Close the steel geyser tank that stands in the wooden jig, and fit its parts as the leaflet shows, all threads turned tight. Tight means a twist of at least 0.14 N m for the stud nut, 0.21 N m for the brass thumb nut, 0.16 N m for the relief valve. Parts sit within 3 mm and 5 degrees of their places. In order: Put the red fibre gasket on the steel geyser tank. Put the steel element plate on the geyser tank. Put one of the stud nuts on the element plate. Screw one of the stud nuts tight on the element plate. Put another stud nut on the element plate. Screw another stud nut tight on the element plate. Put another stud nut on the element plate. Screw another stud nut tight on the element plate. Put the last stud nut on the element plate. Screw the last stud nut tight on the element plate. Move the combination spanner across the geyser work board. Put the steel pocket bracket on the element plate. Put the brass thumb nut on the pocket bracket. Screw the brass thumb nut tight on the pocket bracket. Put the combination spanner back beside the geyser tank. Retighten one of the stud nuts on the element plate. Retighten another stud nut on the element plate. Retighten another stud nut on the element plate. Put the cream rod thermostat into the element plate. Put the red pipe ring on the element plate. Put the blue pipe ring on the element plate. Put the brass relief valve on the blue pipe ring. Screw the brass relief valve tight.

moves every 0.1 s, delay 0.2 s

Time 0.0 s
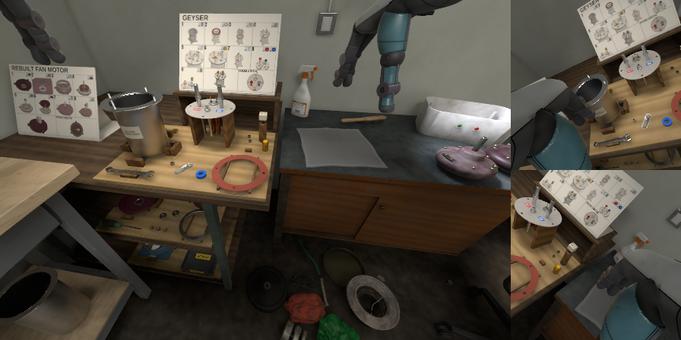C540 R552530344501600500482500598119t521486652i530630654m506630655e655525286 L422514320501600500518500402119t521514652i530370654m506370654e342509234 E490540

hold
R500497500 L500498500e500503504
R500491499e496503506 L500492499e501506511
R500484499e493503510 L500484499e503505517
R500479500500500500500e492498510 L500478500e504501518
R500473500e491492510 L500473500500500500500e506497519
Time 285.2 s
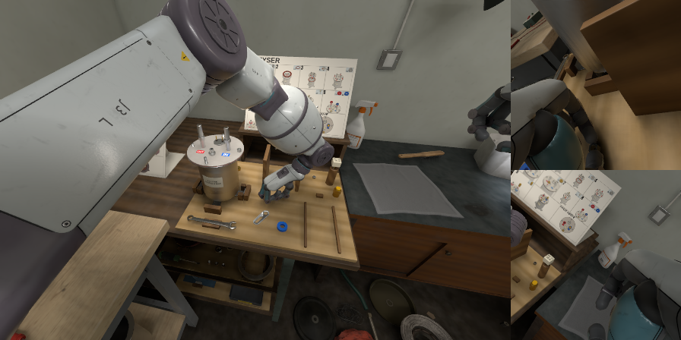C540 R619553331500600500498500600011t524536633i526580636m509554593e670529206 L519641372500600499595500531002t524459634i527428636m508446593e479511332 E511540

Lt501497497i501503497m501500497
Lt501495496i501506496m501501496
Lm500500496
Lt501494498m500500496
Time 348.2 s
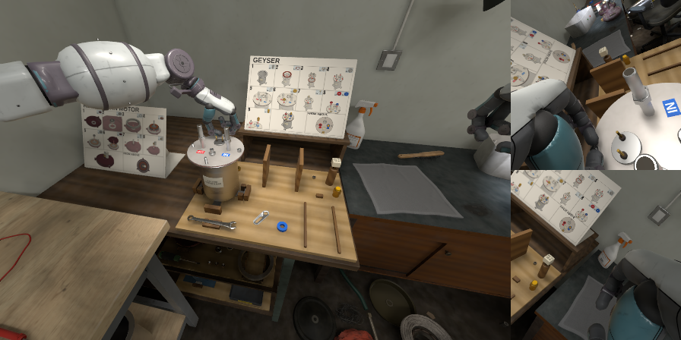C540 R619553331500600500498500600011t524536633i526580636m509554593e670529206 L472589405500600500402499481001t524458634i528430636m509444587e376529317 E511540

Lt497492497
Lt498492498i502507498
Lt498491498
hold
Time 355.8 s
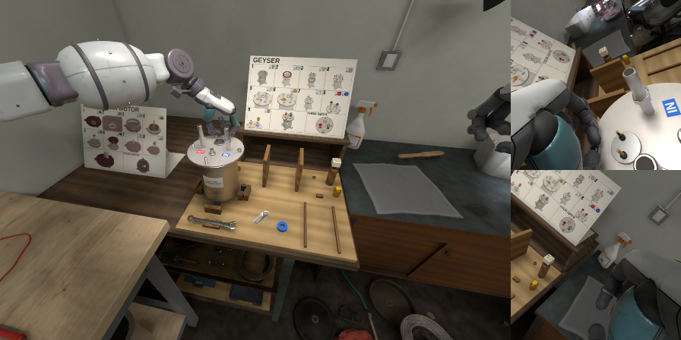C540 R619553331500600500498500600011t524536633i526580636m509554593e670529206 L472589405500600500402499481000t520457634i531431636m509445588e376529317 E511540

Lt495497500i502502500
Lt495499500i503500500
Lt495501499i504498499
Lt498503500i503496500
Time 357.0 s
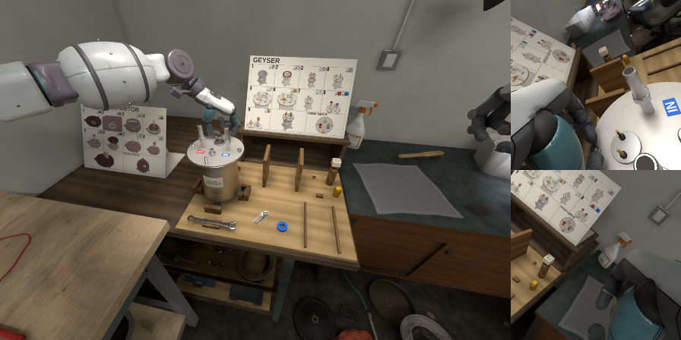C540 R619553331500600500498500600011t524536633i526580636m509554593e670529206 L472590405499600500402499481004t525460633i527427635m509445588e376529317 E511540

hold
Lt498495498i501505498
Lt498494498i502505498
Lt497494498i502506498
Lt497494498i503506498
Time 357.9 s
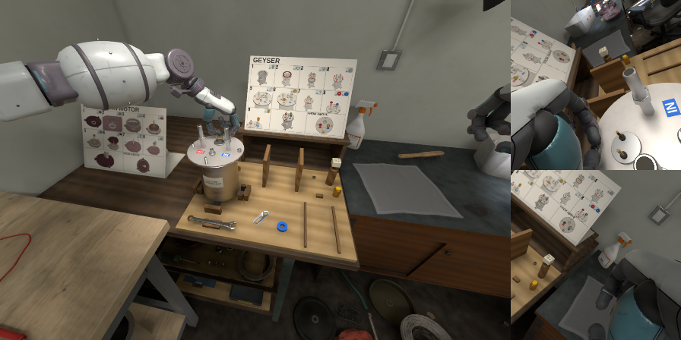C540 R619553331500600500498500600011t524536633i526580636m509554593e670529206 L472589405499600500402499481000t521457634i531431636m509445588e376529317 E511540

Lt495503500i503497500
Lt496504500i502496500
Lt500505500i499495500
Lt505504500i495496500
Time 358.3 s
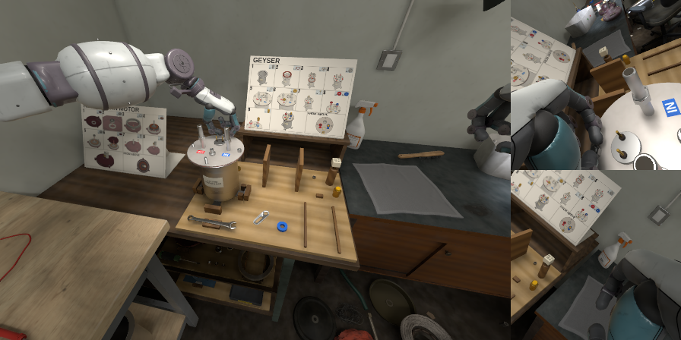C540 R619553331500600500498500600011t524536633i526580636m509554593e670529206 L472590405499600500402499481000t517456634i534431636m509445588e376529317 E511540

Lt508503500i493497500
Lt508502500i494498500
Lt505499499i497502499
Lt502494499i499506499
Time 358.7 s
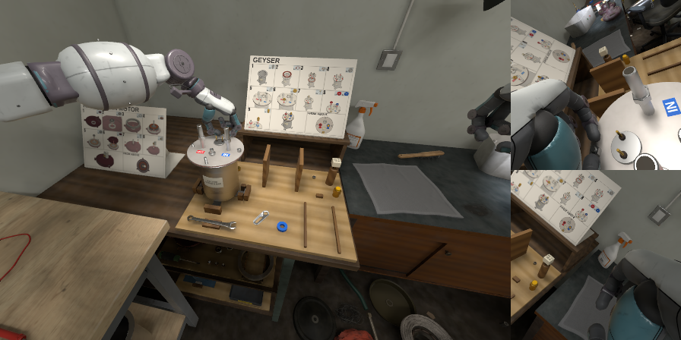C540 R619553331500600500498500600011t524536633i526580636m509554593e670529206 L472590405499600500402499481007t522462634i529425636m509445588e376529317 E511540

Lt501491498i501508498
Lt499492498i501507498
Lt499495499
hold
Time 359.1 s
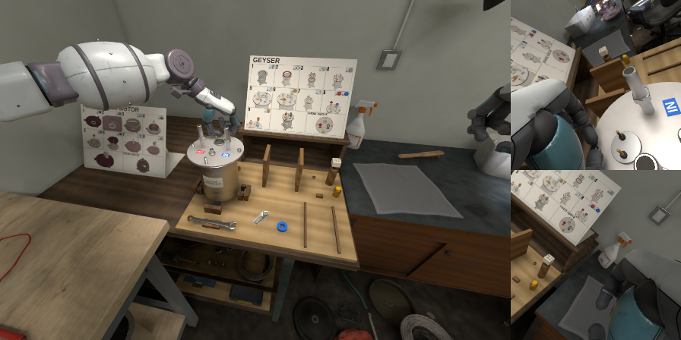C540 R619553331500600500498500600011t524536633i526580636m509554593e670529206 L472590405499600500402499481000t525458633i527430635m509445588e376529317 E511540

hold
Lt499495498
hold
Lt498495498i502506497
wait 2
Lt498501500i501500500
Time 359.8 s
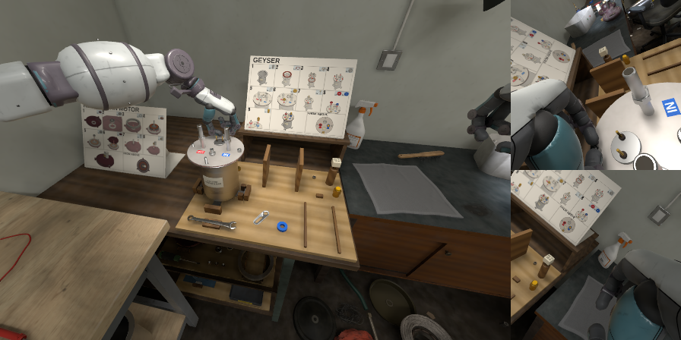C540 R619553331500600500498500600011t524536633i526580636m509554593e670529206 L472590405499600500402499481000t523457633i529430636m509445588e376529317 E511540

Lt498503500i501497500
Lt498505500i501495500
hold
Lt501503500i498497500
Lt503502500i497499500
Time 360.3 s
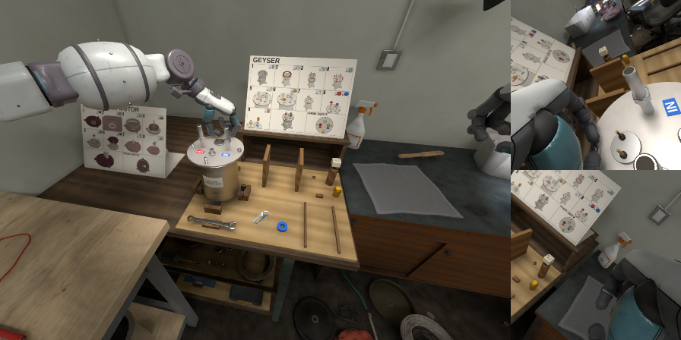C540 R619553331500600500498500600011t524536633i526580636m509554593e670529206 L472590405499600500402499481005t521461633i530426636m509445588e376529317 E511540

Lt504501500i497499500
Lt503499500i499501500
Lt502495499i500504499
Lt501492499i501508499
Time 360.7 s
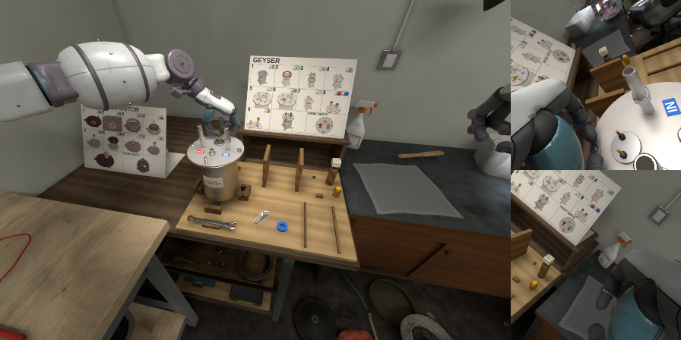C540 R619553331500600500498500600011t524536633i526580636m509554593e670529206 L472590405499600500402499481008t525463633i527425635m509445588e376529317 E511540

Lt501492498i501508498
Lt499494499
hold
Li501505498
Lt499495498
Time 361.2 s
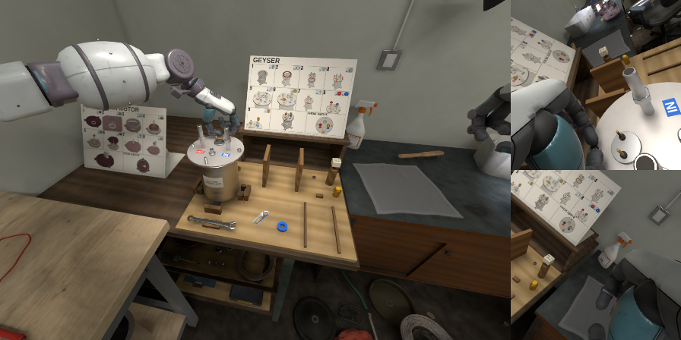C540 R619553331500600500498500600011t524536633i526580636m509554593e670529206 L472589405499600500402499481000t524457634i527430636m509445588e376529317 E511540

hold
hold
Lt499495498
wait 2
Lt499502500i500498500
Lt499505500i501495500
hold
Li500497500
Lt501502500i499499500
Li498499500
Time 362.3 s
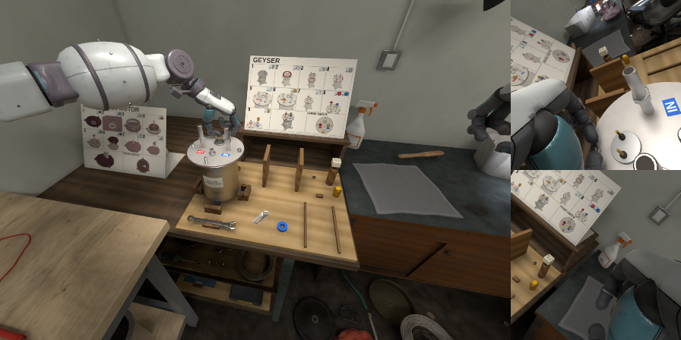C540 R619553331500600500498500600011t524536633i526580636m509554593e670529206 L472590405499600500402499481006t523461634i528426636m509445588e376529317 E511540

Lt502500500i499500500
Lt501497499i500503499
Lt501493499i501507499
Lt500491498i501509498
Lt499493499
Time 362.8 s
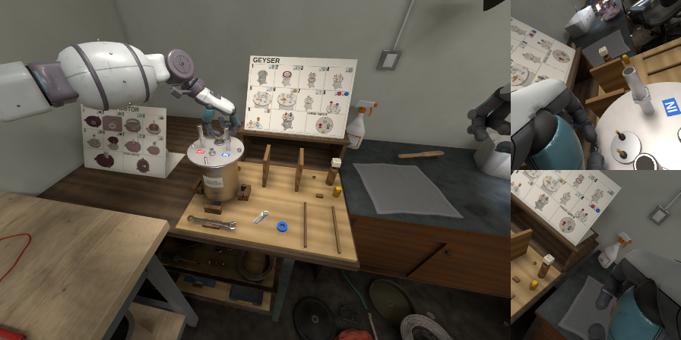C540 R619553331500600500498500600011t524536633i526580636m509554593e670529206 L472590405499600500402499481005t525461633i527426635m509445588e376529317 E511540

hold
hold
hold
hold
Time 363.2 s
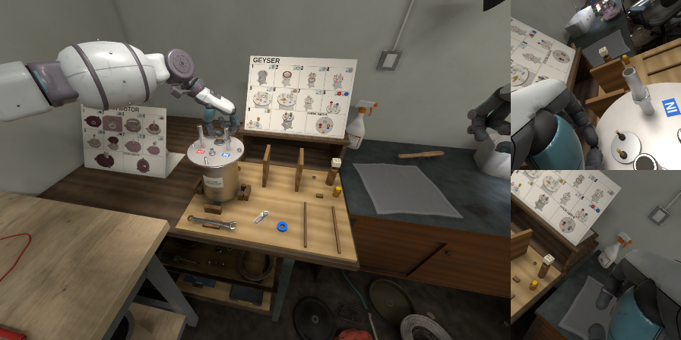C540 R619553331500600500498500600011t524536633i526580636m509554593e670529206 L472590405499600500402499481000t525457634i527429636m509445588e376529317 E511540

hold
hold
hold
hold
Lt501496498i501504498
Lt500500499i500500499
Lt499505500i500496500
Li500495500
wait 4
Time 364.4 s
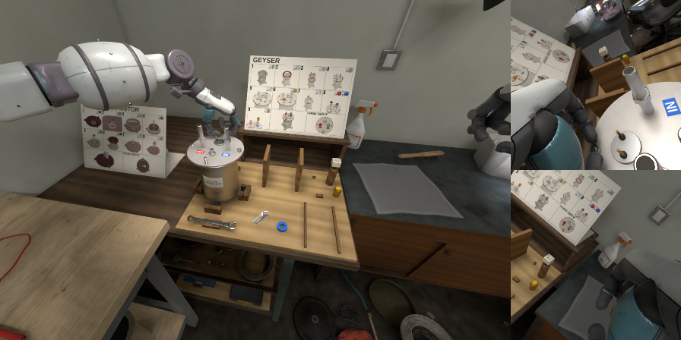C540 R619553331500600500498500600011t524536633i526580636m509554593e670529206 L472590405499600500402499481007t523462634i527425636m509445588e376529317 E511540

Lm500500501
Lt501499500i499498500m500501504
Lm500501505
L500500500500499500500i499498500
L500500500501496500500t500502500i500497500
L500500500501492500500
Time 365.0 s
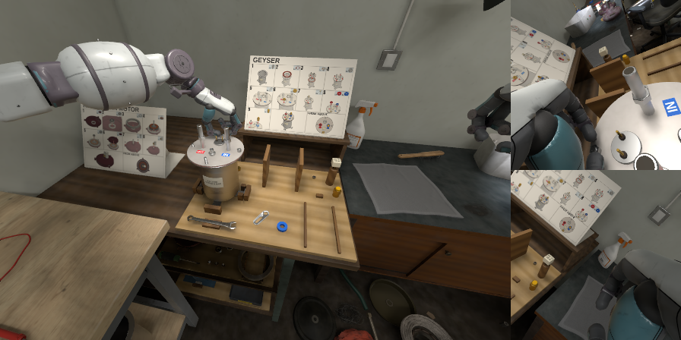C540 R619553331500600500498500600011t524536633i526580636m509554593e670529206 L472590405499600500402499481007t524462634i526423636m509446593e376529317 E511540

L499500500500489500500
L499500500500487499500
L499499500500488499500e492492494
L499499500501489500500
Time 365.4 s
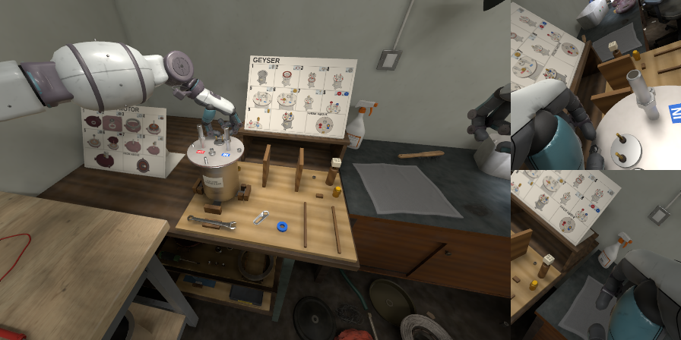C540 R619553331500600500498500600011t524536633i526580636m509554593e670529206 L471590405499600500405499469010t524463633i526420636m509446593e374528316 E511540

L500500500501490500500
L500500500500493500500
L500500500500496500500
hold
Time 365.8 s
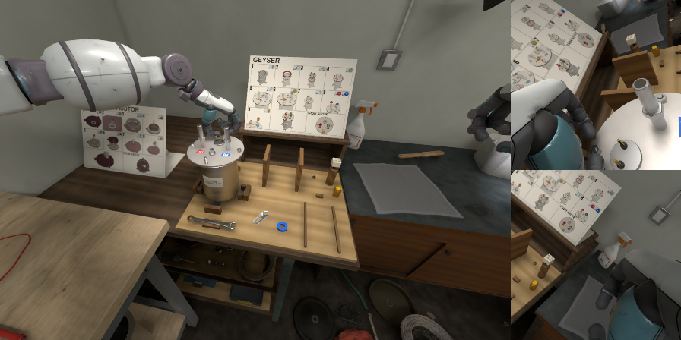C540 R619553331500600500498500600011t524536633i526580636m509554593e670529206 L471590405500600500411500454010t524463633i526420636m509446593e371525313 E511540

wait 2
L500501500
L500503500
L500505500
L500505500
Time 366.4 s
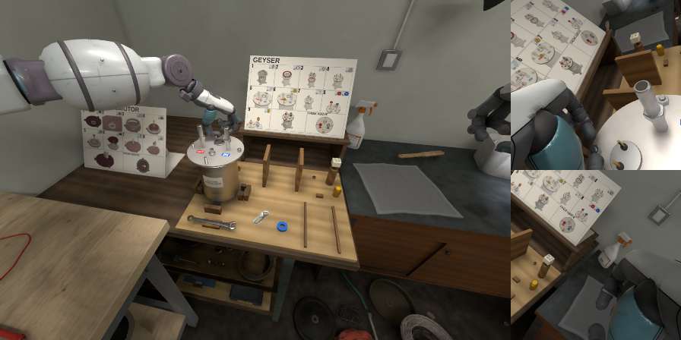C540 R619553331500600500498500600011t524536633i526580636m509554593e670529206 L471590405500600500412500452010t524463633i526420636m509446593e371524313 E511540

L499505500
L500500500i499499500
hold
hold
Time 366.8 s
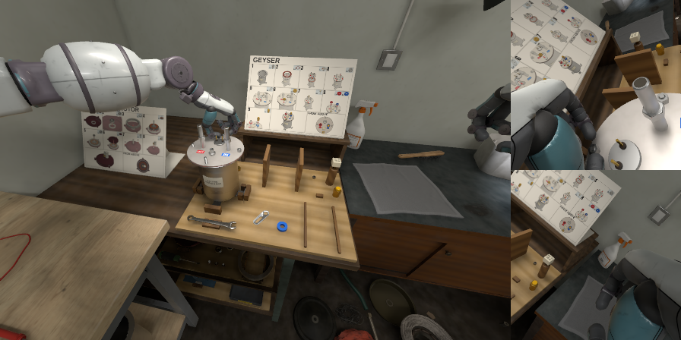C540 R619553331500600500498500600011t524536633i526580636m509554593e670529206 L471591405500600501412500452010t524463633i526420635m509446593e371525313 E511540

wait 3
L501499500t500498500i500502501
L502499501499501500500t500495500i500505501
Li501505500
Lt500501500i501506500
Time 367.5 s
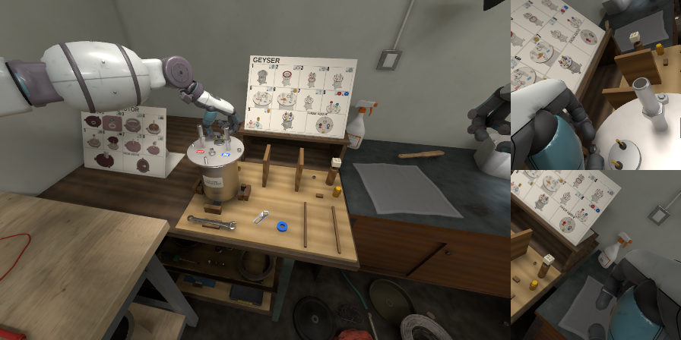C540 R619553331500600500498500600011t524536633i526580636m509554593e670529206 L472590405500600500412500452009t524463634i526421636m509446593e371525313 E511540

Li501506499
Li500505500
Li500505500
Li500505500
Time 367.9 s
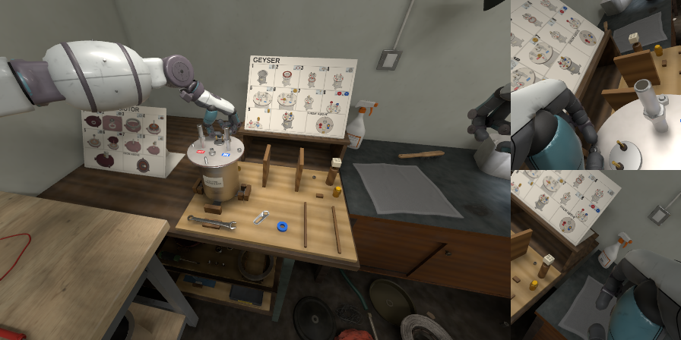C540 R619553331500600500498500600011t524536633i526580636m509554593e670529206 L472590405500600500412500453005t524463634i527429635m509446593e372525314 E511540

Lt500497499i500501499
Lt501491497i501505496m500500497
Lt501485494i502510493m500501496
Lt502484493i503514492m500501496
Lt501488495i502511494m500500496
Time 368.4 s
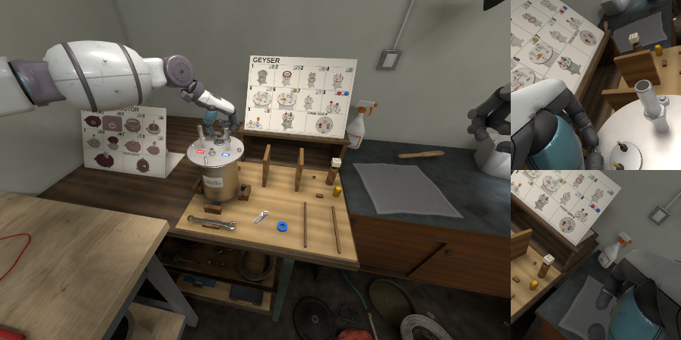C540 R619553331500600500498500600011t524536633i526580636m509554593e670529206 L472590405500600500412500453002t524461633i527432635m509446592e372525314 E511540

Lt501493497i502507496m500500496
Li501506496m500500496
Lm500500496
Lm500500496
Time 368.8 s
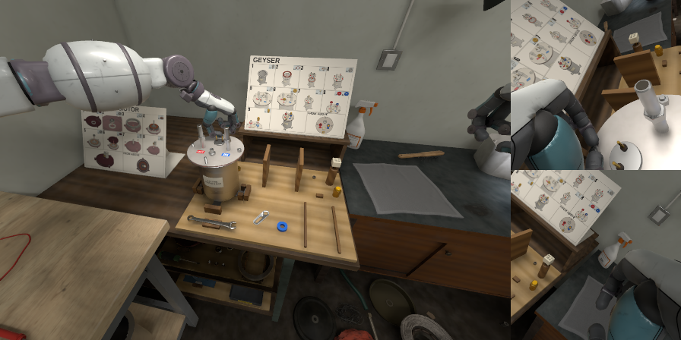C540 R619553331500600500498500600011t524536633i526580636m509554593e670529206 L472590405500600500412500453001t524461633i528432636m509447586e372525314 E511540

hold
Lm500499497
hold
hold
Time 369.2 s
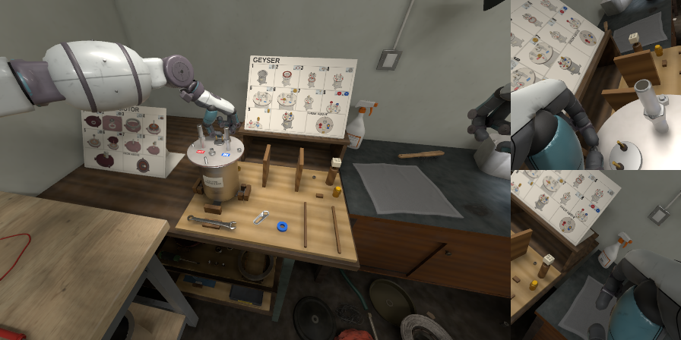C540 R619553331500600500498500600011t524536633i526580636m509554593e670529206 L472590405500600500412500453001t524460633i527431635m509446582e372525314 E511540

Lm500499498
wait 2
L501500500500507500500
L501500500500514500500
L501500500500517500500
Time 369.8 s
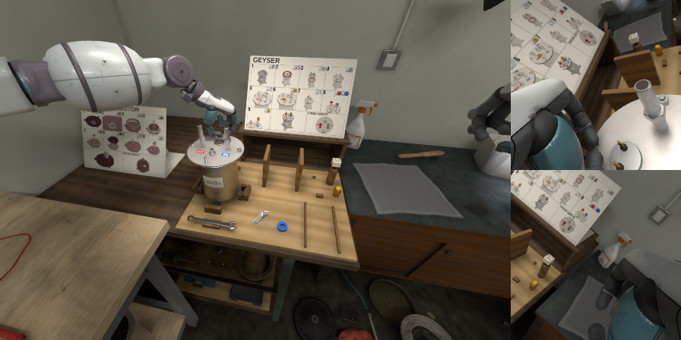C540 R619553331500600500498500600011t524536633i526580636m509554593e670529206 L472590405500600500411500454002t524460633i527431635m509445578e372526314 E511540

L502500500500517500500t500492497i502508495
L502500499500517500500t500491497i502509495e510505508
L502500499500517500500t500489496i502510494
L502500500500517500500t501488495i502511493
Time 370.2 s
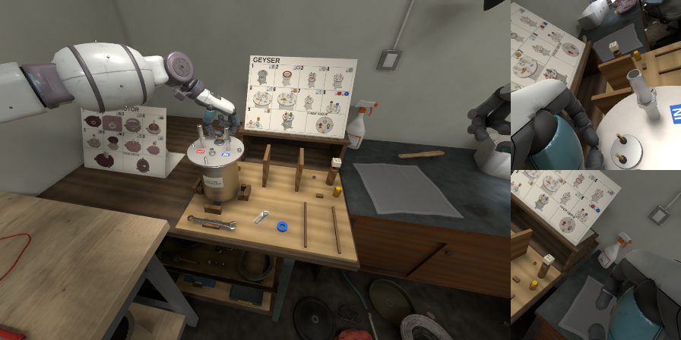C540 R619553331500600500498500600011t524536633i526580636m509554593e670529206 L472590405500600500403500477002t525460633i528432635m509445578e375529317 E511540

L502501500499517500500t501486494i503513492
L502501499499517500500t501485493
L502501499500517501500e515502510
L502501499500517501500t500485493
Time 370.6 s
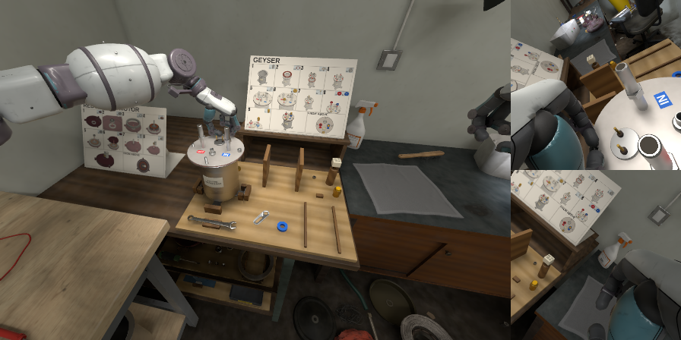C540 R619553331500600500498500600011t524536633i526580636m509554593e670529206 L472590405501600500400501501001t526460633i527432635m509445578e380532321 E511540

L502501499500517500500
L502501499499517500500
L502501499499516501500e518500510
L502501499500513501500
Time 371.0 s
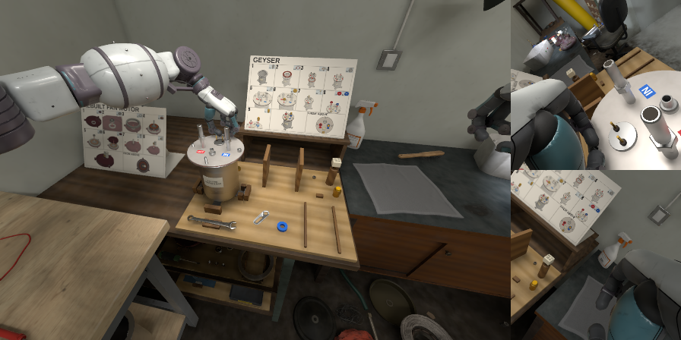C540 R619553331500600500498500600011t524536633i526580636m509554593e670529206 L472590405501600500403501525001t526460633i527432635m509445578e387534325 E511540

L502501499500509500500
L500500500500500500500
hold
hold
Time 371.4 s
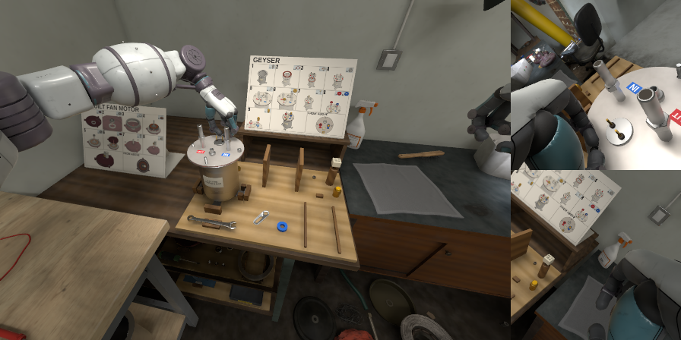C540 R619553331500600500498500600011t524536633i526580636m509554593e670529206 L472590404501600500408501540002t526460633i527432635m509445578e390534326 E511540

hold
L501500500
hold
L501500500500506500500
L501500499500513500500
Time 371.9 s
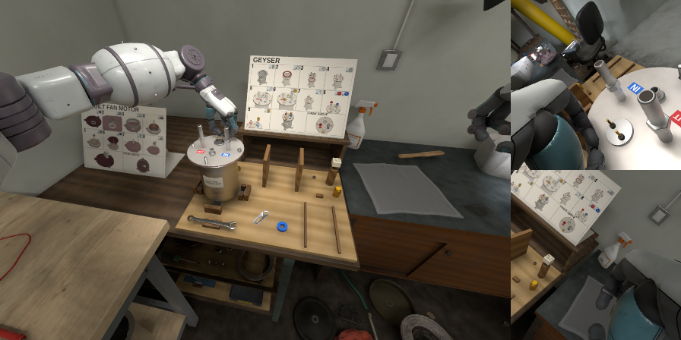C540 R619553331500600500498500600011t524536633i526580636m509554593e670529206 L472590404500600500407500537001t526460633i527432635m509445578e389534326 E511540

L501500499500513500500
hold
hold
Lt497485492
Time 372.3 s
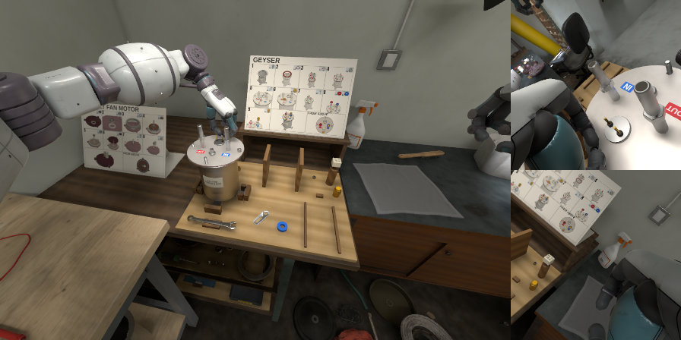C540 R619553331500600500498500600011t524536633i526580636m509554593e670529206 L472590404500600500413500550002t527460634i527432635m509445578e393534328 E511540

hold
L501500499500506500500
L501500499500514500500e515498507
L501500499500514500500
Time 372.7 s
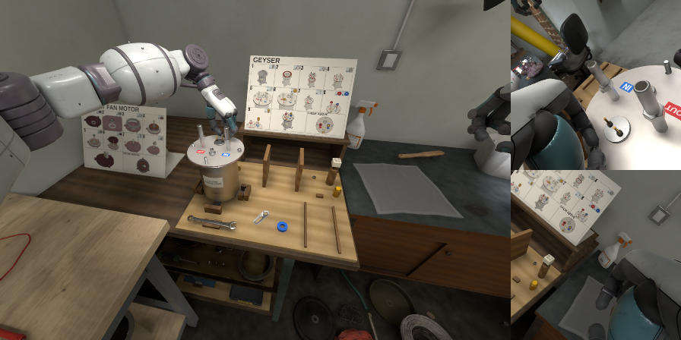C540 R619553331500600500498500600011t524536633i526580636m509554593e670529206 L473590404500600500415500552002t527460634i527432635m509445578e394535329 E511540

hold
hold
hold
L500500499500507501500
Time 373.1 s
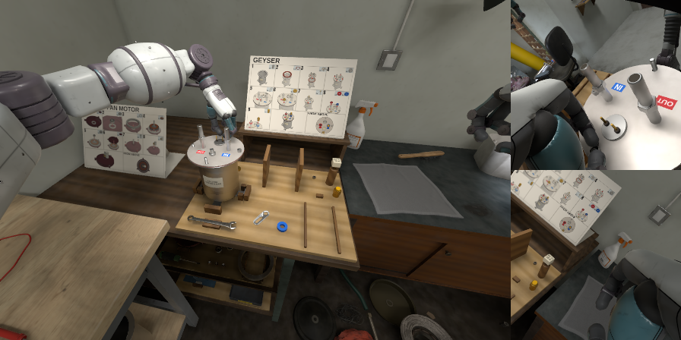C540 R619554331500600500498500600011t524536633i526580636m509554593e670529206 L472590404501600500421500562002t527460634i527432635m509445578e397534330 E511540

L500500499500513501500
L500500500499510500500
L501500500
hold
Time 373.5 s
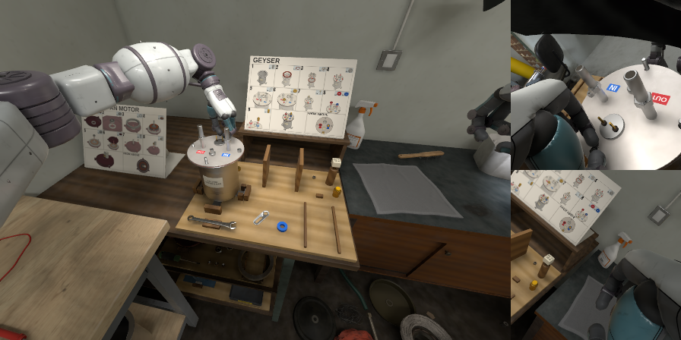C540 R619553331500600500498500600011t524536633i526580636m509554593e670529206 L472590404500600500428500570002t527460634i527432635m509445578e400534331 E511540

hold
Lt497488494i502511493
Lt499496498i501504498
Lt500501500i500499500
hold
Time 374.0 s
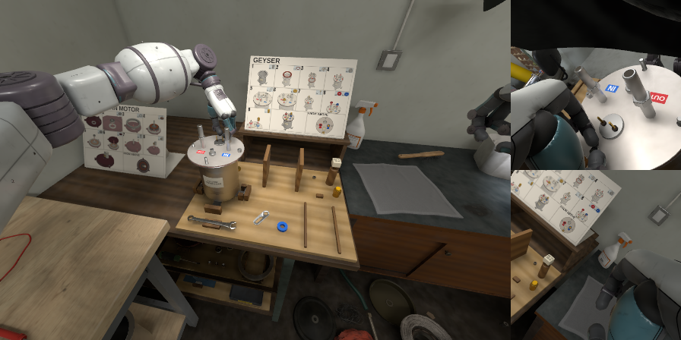C540 R619553331500600500498500600011t524536633i526580636m509554593e670529206 L472590404501600500429501570002t527461634i527432635m509445578e401535332 E511540

L500500500t500501500i500498500
Lt500501500i500498500
Lt500504500i500497500
Lt499506500i499492500m500501504
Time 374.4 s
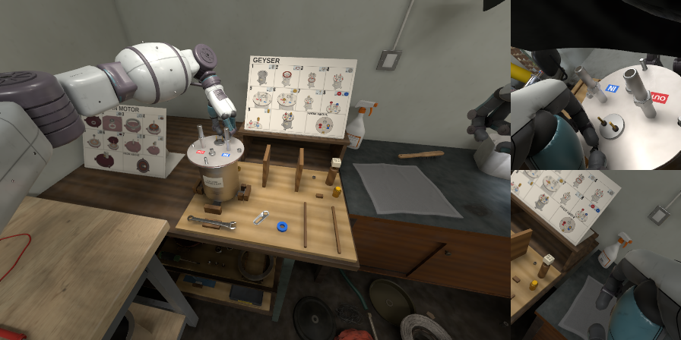C540 R619553331500600500498500600011t524536633i526580636m509554593e670529206 L472590404501600500429501571004t527462634i527430635m509445578e401535332 E511540

Lt498505500i499491500m500501507
Lt498501500i499493500m500499509
Lt498498500m500500508
Lt499497500m500500507
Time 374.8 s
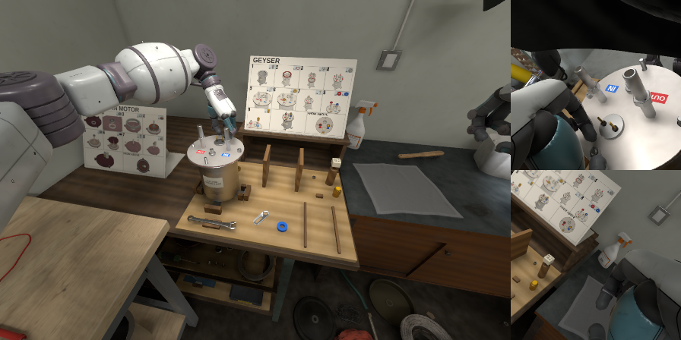C540 R619553331500600500498500600011t524536633i526580636m509554593e670529206 L472590404501600500429501571013t526467634i527422635m509446584e401535332 E511540

hold
hold
Le500491499
Le501483499
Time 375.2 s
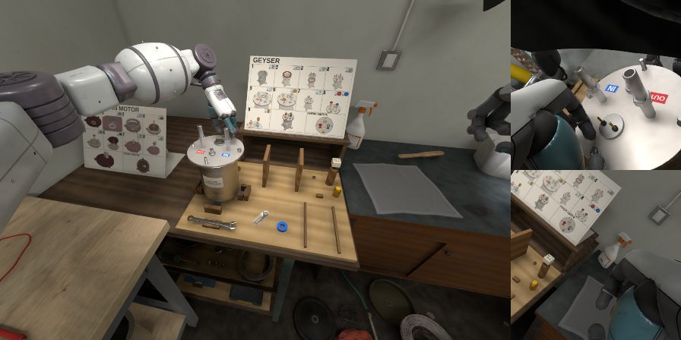C540 R619553331500600500498500600011t524536633i526580636m509554593e670529206 L472590404501600500429501571012t525464634i526420635m509445592e401535332 E511540

Le503479500
Lm499500501e504479500
Le504476498
Le505477499
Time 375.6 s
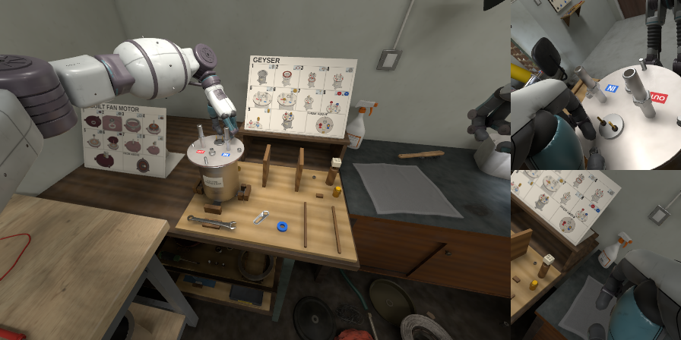C540 R619553331500600500498500600011t524536633i526580636m509554593e670529206 L472590404501600499429501571011t525464634i526420635m509445592e402529332 E511540

Re500498498 Le507477499
Le508478498
Le509479499
Le510480499
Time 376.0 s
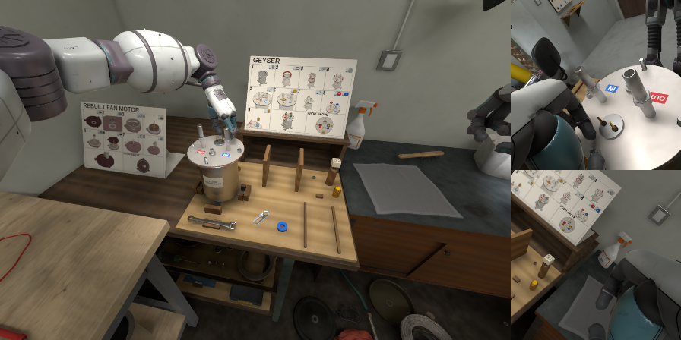C540 R619553331500600500498500600011t524536633i526580636m509554593e670529206 L472590404501600500429501571011t525464634i526420635m508445593e405517331 E511540

Le512478499
Le510484499
hold
hold
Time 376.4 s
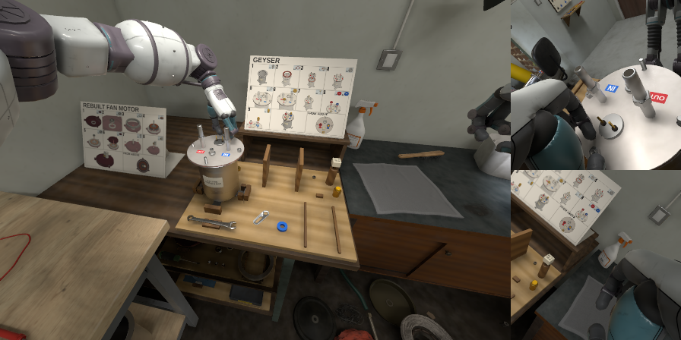C540 R619553331500600500498500600011t524536633i526580636m509554593e670529206 L472590404501600500429501571011t525464634i526420635m508445593e409509331 E511540

hold
hold
hold
L500490502
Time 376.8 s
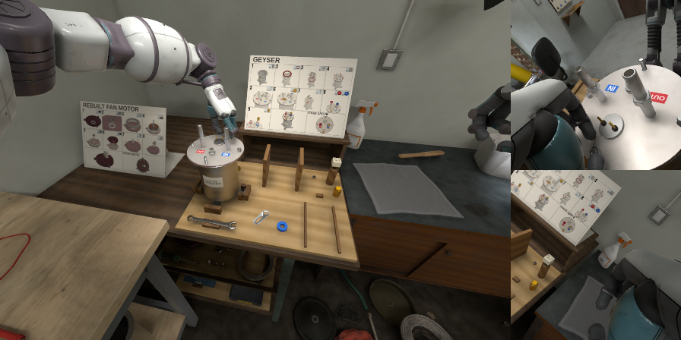C540 R619553331500600500498500600011t524536633i526580636m509554593e670529206 L472590404501600500429501571011t525464634i526420635m508445593e410508330 E511540

L499482504500497500500e494501498
L497485507501491500500e486506497
L495497509500486499500e482513497
L495504511500484498500e481517497
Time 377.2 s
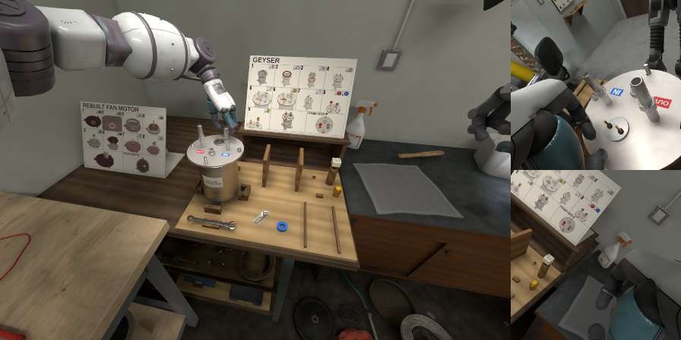C540 R619553331499600500498500600011t524536633i526580636m509554593e669529206 L472585405501600500427500568011t525464634i526420635m508445593e409508330 E511540

L495505514500482498500e481516496
L495507514500482498500e481518496
L495505514500482498500e482515495
L495506513500482497500e482515495
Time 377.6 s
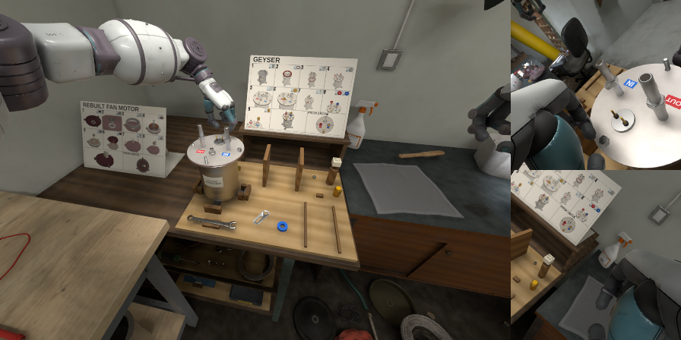C540 R619553331500600500498500600011t524536633i526580636m509554593e670529206 L470586410502600500413502548011t525464634i526420635m508445593e402514329 E511540

L495507513500482498500e483517496
L495507514500482498500e482516494
Re500501502 L495509513500483497500e483515494
L495512511500483497500e484512494
